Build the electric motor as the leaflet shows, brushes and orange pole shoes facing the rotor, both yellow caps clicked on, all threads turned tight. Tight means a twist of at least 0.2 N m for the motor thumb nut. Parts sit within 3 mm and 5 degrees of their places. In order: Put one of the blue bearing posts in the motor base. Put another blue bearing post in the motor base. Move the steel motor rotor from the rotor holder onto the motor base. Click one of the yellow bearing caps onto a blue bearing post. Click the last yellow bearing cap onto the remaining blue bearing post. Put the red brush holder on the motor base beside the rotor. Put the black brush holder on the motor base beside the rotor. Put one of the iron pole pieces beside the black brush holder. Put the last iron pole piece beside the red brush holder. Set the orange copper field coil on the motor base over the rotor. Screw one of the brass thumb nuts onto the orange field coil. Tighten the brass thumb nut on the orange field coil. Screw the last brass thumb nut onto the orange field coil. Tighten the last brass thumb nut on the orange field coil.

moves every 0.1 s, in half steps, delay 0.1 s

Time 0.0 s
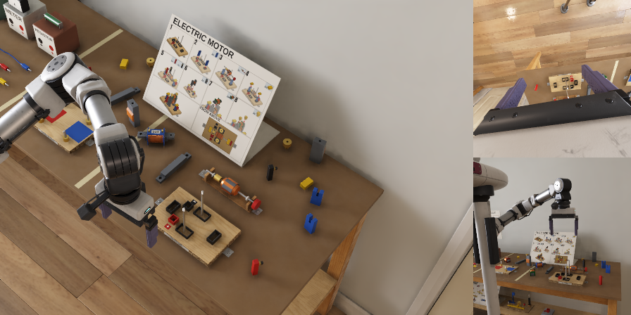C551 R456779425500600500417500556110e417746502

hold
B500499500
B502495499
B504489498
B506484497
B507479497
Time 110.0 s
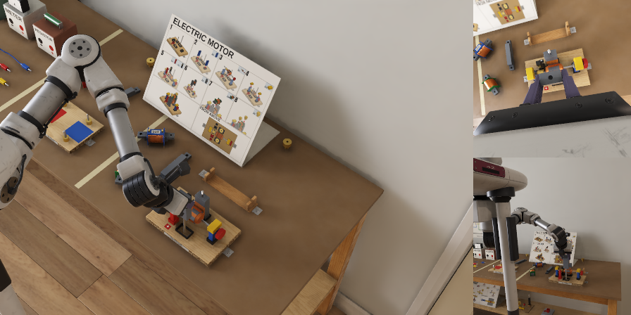C551 R481829480537581546578500437036e419757529

R498568498
R498564498
R498550498
R498534498
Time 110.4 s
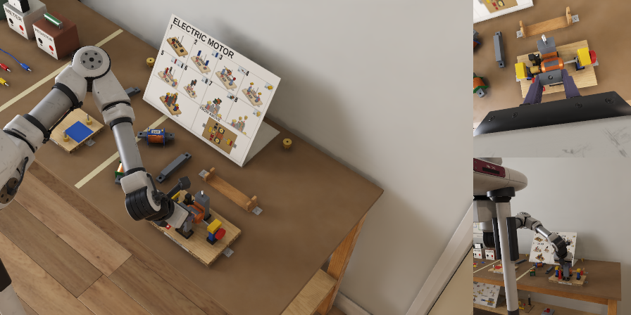C551 R480845480537581546578500437036e422765529

R498520498
R500516498
hold
hold
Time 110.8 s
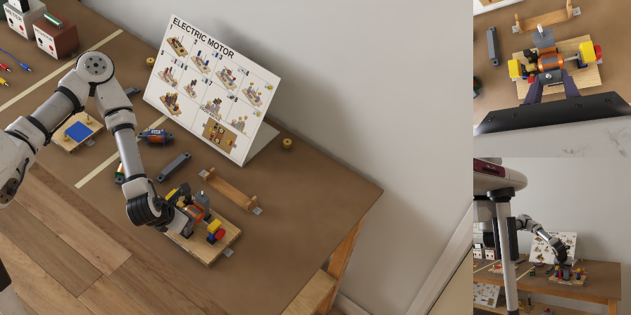C551 R481850480537581546578500437036e424769529

R498498498
hold
R498500500500500500510
R498500500500500500507
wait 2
R500500500
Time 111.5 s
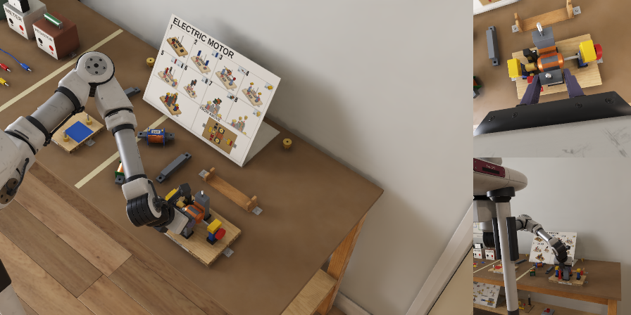C551 R480850480537581546578500437046e424769529

hold
R500496500
R500474500
R498444502e486460501
R493412509496498500500e463440511
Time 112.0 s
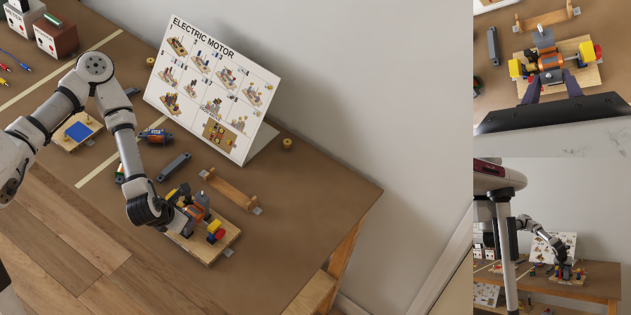C551 R480848480537581546578500437043e423768529

R480394520492496503515
R456412550482488506500
R432446576475482508500
R416478595469478511500
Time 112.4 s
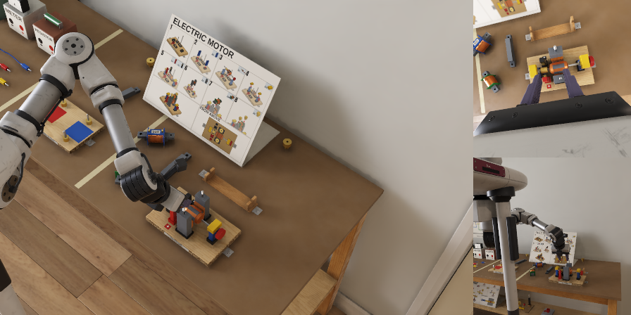C551 R476830484534584542580498440045e410757534

R410496600467476513500
R408504600467474515500
R408504598467474517500
R408504598467474519500
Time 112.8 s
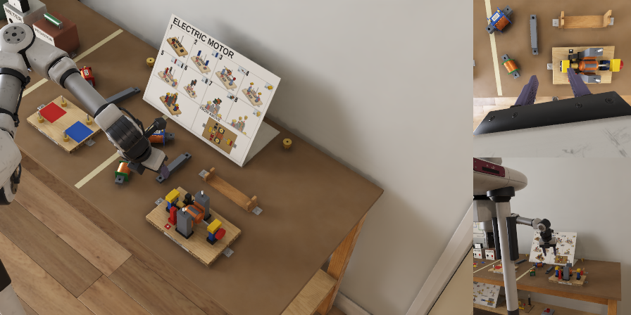C551 R460827501523593528588493453058e374760541

R410506598469474519500
R415526592473476518500
R425554581477478518500
R450588554485484513500e465552495
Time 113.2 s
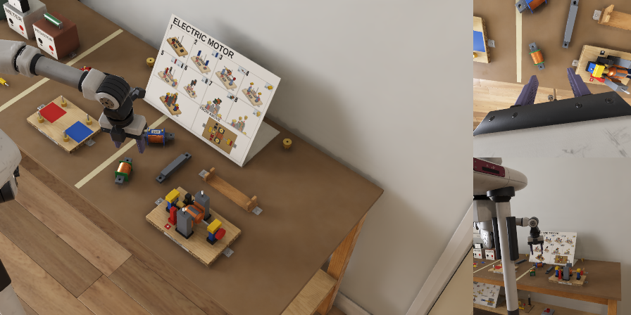C551 R440829523507600507596496473058e348765537

R476608528
R493598507498498502500
R498570502
R500536500
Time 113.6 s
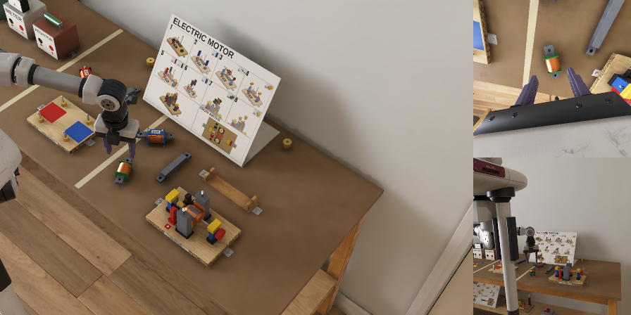C551 R432848530500600500598500481058e344775537

R502512500502500500500
R502500498
hold
R500502500
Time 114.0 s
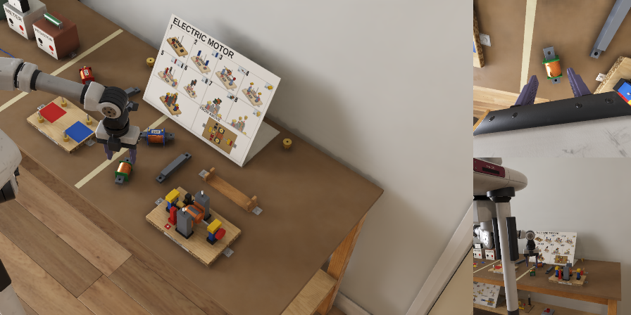C551 R433853530500600500598500481058e344778537

R500520500
R502540498
R502552496
R500550498
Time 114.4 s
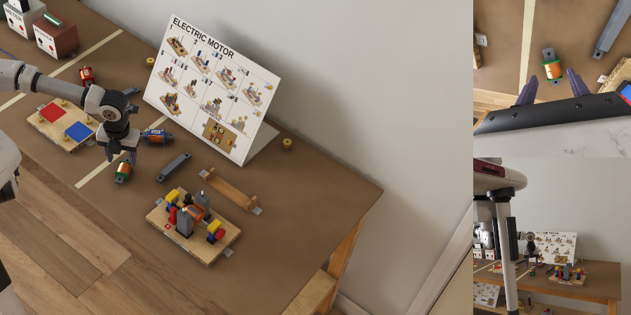C551 R433857530500600500598500481058e345780537

R500546500
R500540500
R500526500
hold
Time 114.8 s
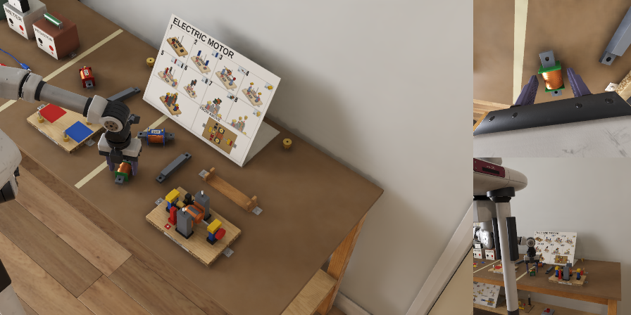C551 R433867529500600500598500481058e346784538

hold
R500498500500500500460
R500500500500500500460
R500500500500500500460
hold
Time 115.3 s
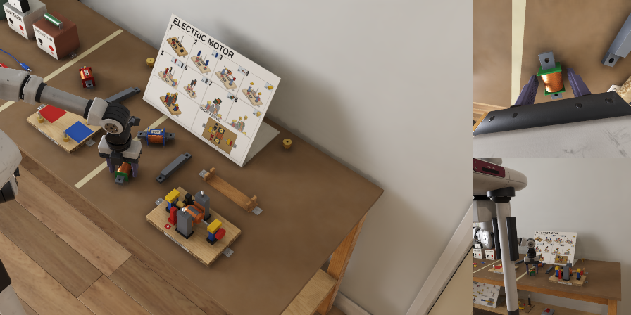C551 R433868529500600500598500481058e346785538

R500500500500500500460
R500500500500500500464
R500498500
R500484500
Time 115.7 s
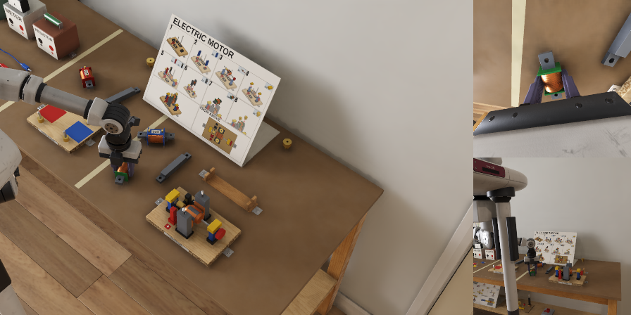C551 R433868529500600500598500481035e346785538

R500468500
R500460500
R500462500
R500476500
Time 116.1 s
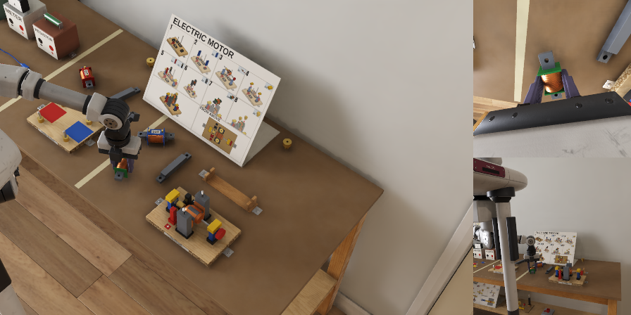C551 R433862529500600500598500481035e346783538

hold
R500498500
hold
R500494500
R500472500
R500444500
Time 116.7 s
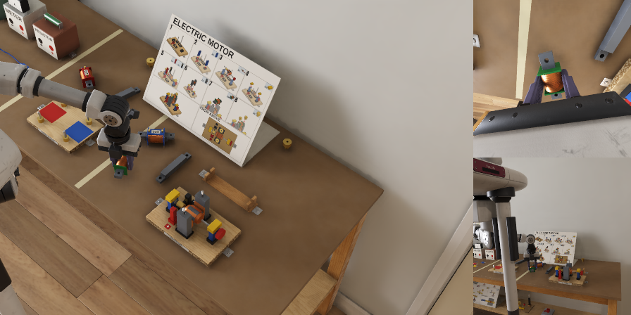C551 R433860529500600500598500481035e345781538

R507410493500502500500
R521392482500506500500e516454503
R543392464500512500500e547454510
R564406446500518502500
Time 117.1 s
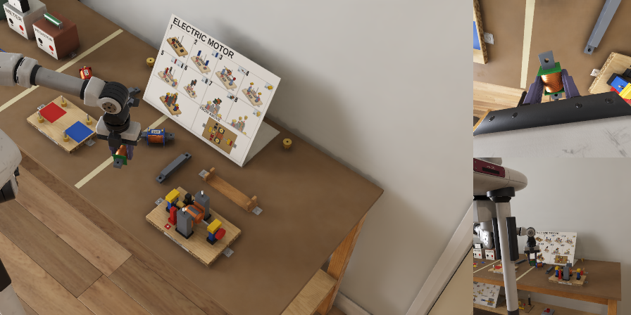C551 R434847529501600500598500480035e346773538

R584432429500522502500
R594456420500524500500
R599476417500526498500
R601488415500528498500
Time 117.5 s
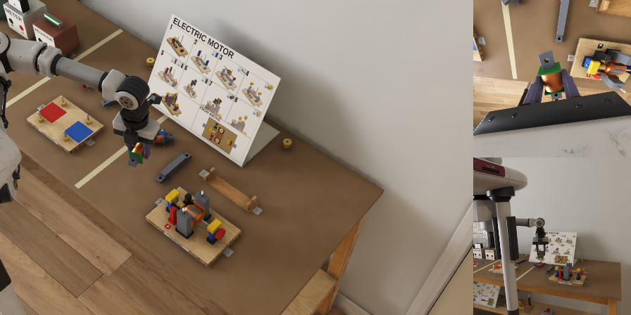C551 R448830517499600501595501468035e365765541

R603498415500528500500
R601504415500526500500e633508485
R597512417500526500500e628514475
R590518424498524498500e614520470
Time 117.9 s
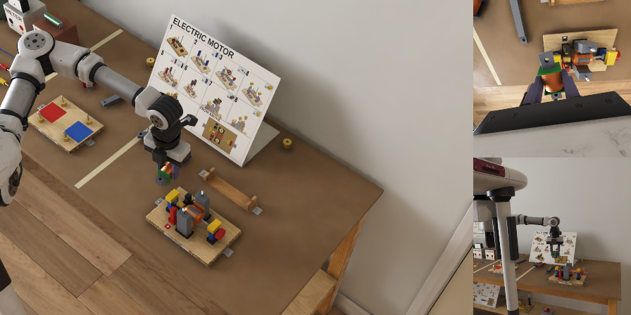C551 R471829498499600501585501448035e393765541

R566528446500518498500
R536534471500510498500
R513524489
R504508498
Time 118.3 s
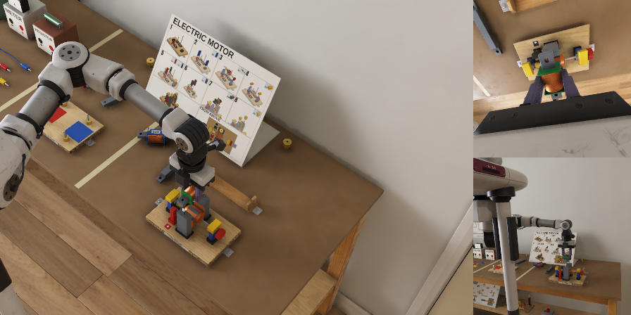C551 R485834487500600501578501437035e410769536

hold
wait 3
R498498502
hold
hold
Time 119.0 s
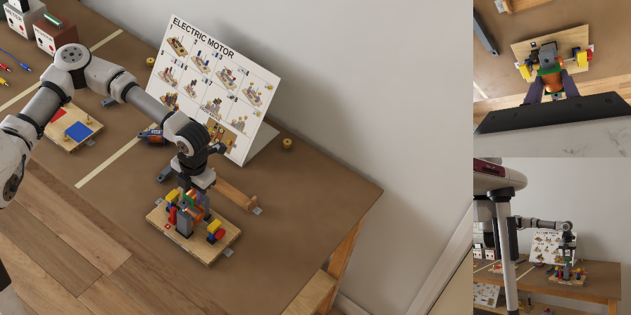C551 R486836487500600500578500437035e411769536

hold
hold
R500502498
R502506496
R502508496
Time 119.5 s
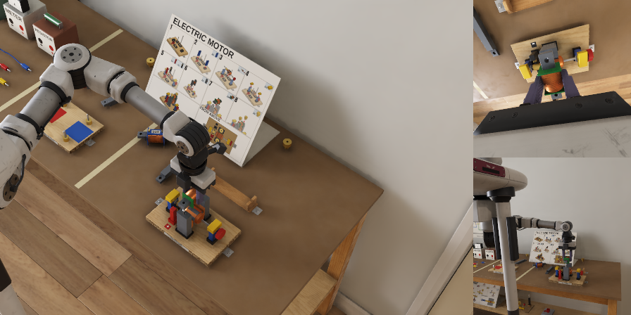C551 R486836487500600500578500437035e411770536

R500508498
R498508500
R498508500
R500510500
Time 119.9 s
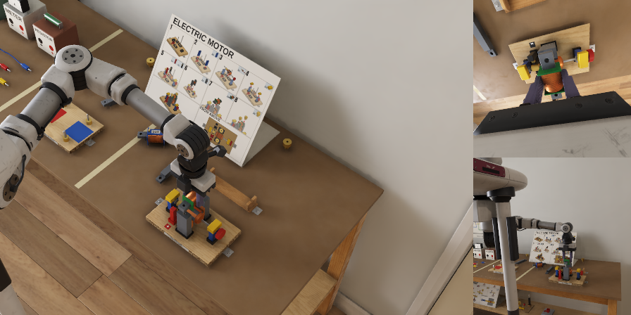C551 R486838486500600500578500437035e411771536

R500510500
R500510500
R500508500
R500508500
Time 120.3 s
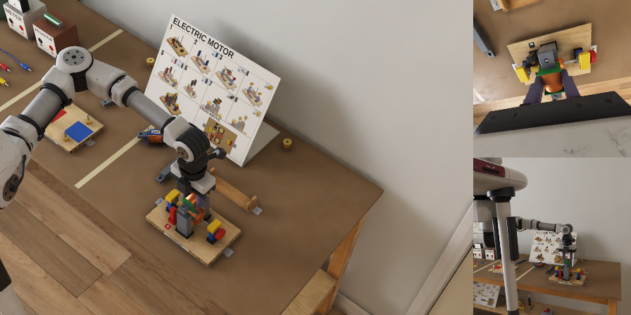C551 R486841486500600500578500437035e411772536

R500508500
R500508500
R500510500
R500510500
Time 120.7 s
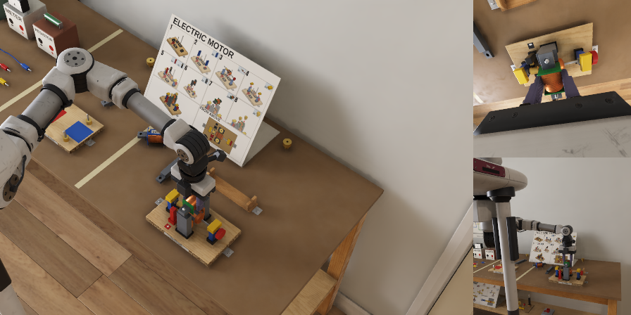C551 R486843486500600500578500437035e411773536

R500508500
R500504500
hold
hold
R500498500
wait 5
R500500500500500500510
R500500500500500500508
hold
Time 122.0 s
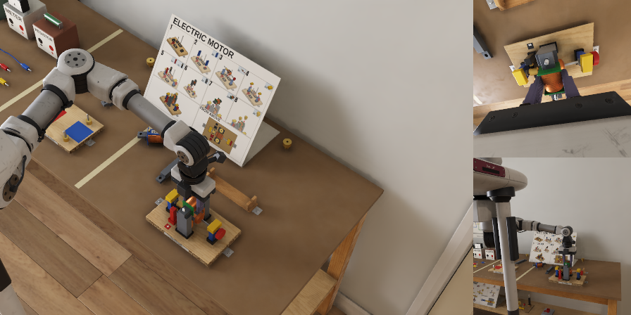C551 R486844486500600500578500437035e412773536

hold
hold
hold
R500490500
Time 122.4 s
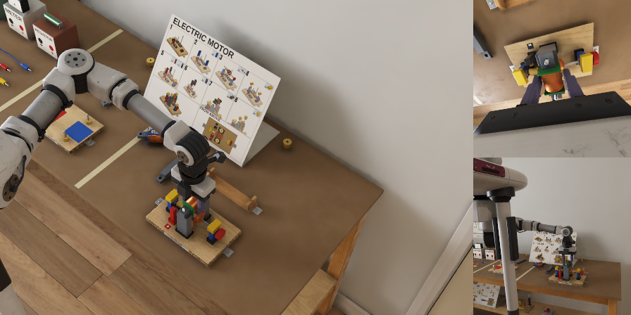C551 R486844486500600500578500437043e412773536

R500470500
R500442500
R500420500
R498418498
